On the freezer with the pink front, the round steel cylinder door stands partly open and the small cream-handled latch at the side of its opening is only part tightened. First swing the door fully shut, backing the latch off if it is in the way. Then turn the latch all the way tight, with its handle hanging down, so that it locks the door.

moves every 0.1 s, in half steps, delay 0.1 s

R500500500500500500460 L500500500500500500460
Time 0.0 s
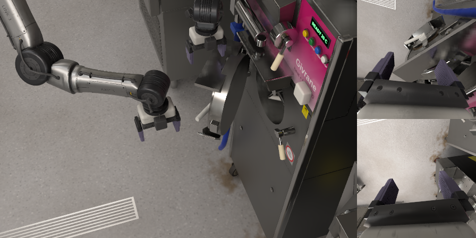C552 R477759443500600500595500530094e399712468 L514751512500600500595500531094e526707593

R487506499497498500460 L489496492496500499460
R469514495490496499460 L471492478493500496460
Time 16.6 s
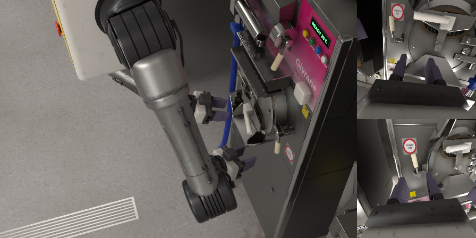C552 R545793443582529549446508584044e509716368 L530782480595529506494500600043e423728510

hold
hold
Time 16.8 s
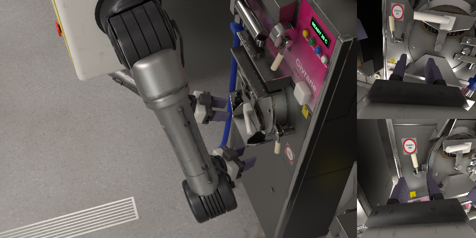C552 R545793443582529549446508584044e509716368 L530782480595529506494500600043e423728510

done
